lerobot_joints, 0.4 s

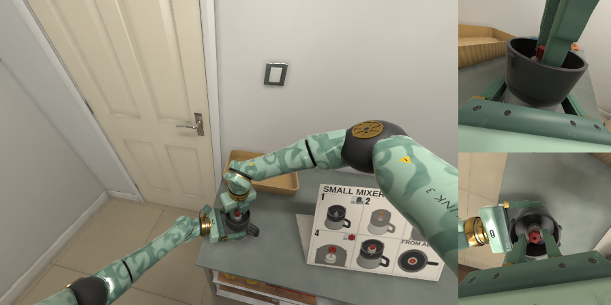R joints 96 3 -127 84 -100 63 -145, 431 -10 122, 1 0 -100, 45 -89 1, 33. L joints 21 18 -48 67 137 -44 82, 434 -17 50, 28 -94 -20, -96 -29 1, 94. Torso joints 423. Base. Head 3 40. Camera 125 5 670, 76 4 -64, 5 -100 0
{"right_j1.pos": 96.0, "right_j2.pos": 2.6, "right_j3.pos": -127.2, "right_j4.pos": 84.5, "right_j5.pos": -100.2, "right_j6.pos": 62.7, "right_j7.pos": -144.9, "right_grip.pos": 30, "left_j1.pos": 21.4, "left_j2.pos": 17.5, "left_j3.pos": -47.7, "left_j4.pos": 66.9, "left_j5.pos": 137.3, "left_j6.pos": -44.3, "left_j7.pos": 81.8, "left_grip.pos": 86, "t1.pos": 423.0, "forward.pos": 0.0, "left.pos": 0.0, "turn_left.pos": 0.0, "pan.pos": 3.1, "tilt.pos": 40.0}

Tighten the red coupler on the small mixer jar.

{"right_j1.pos": 96.0, "right_j2.pos": 2.6, "right_j3.pos": -127.2, "right_j4.pos": 84.4, "right_j5.pos": -100.1, "right_j6.pos": 62.8, "right_j7.pos": -145.2, "right_grip.pos": 0, "left_j1.pos": 21.4, "left_j2.pos": 17.5, "left_j3.pos": -47.8, "left_j4.pos": 66.8, "left_j5.pos": 137.2, "left_j6.pos": -44.3, "left_j7.pos": 81.9, "left_grip.pos": 77, "t1.pos": 422.9, "forward.pos": 0.1, "left.pos": 0.0, "turn_left.pos": 0.0, "pan.pos": 3.2, "tilt.pos": 40.0}
